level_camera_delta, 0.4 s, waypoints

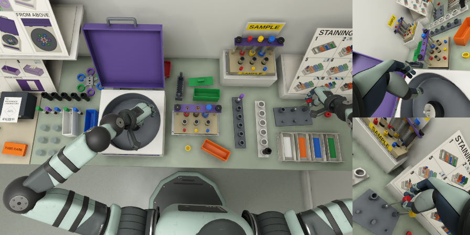R 542 883 297, -1 100 0, 2 0 100, 10, tips 13 25 105, 21 47 106, 6 48 106, -8 35 50. L -112 822 204, 1 100 -1, -65 0 -76, 36, tips 12 -15 104, 20 -63 106, 5 -64 106, -8 -34 55. Base. Camera 1036, 0 97 25, 100 0 0

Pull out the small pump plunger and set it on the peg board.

R500503500500500500490t501507498i498496499m500497499r500500500 L500500500500500500499t500500500i500500500m500500500r500500500
